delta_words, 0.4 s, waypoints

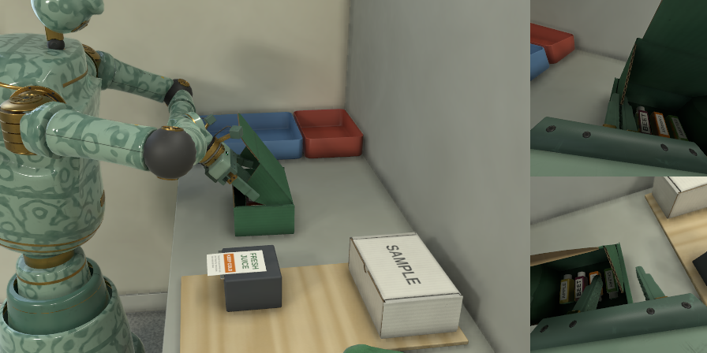R -37 590 1210, 69 72 5, 7 0 -100, 60. L -53 610 1412, 94 34 9, 10 -1 -99, 2. Base. Camera 714, 0 42 91, 100 1 0

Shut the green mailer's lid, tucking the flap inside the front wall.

R left 12 up 13 near 1 tipaway 0 open 16 L right 0 tipaway 0 close 2 B500500500
